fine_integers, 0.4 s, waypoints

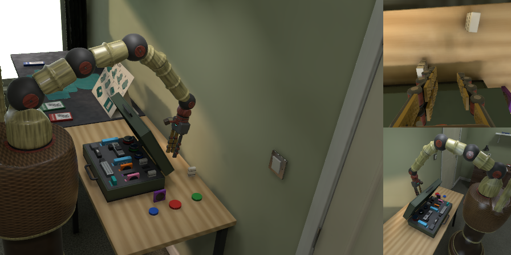R 710 7 131, -18 2 -98, -13 -99 0, 36. Base. Camera -272 -1371 1209, 54 69 -48, 82 -57 10
71020,741,13125,-31105,2078,2792,3649,0,0,0

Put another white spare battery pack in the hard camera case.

70924,7568,10187,-30966,2143,3529,3649,-2,17,2
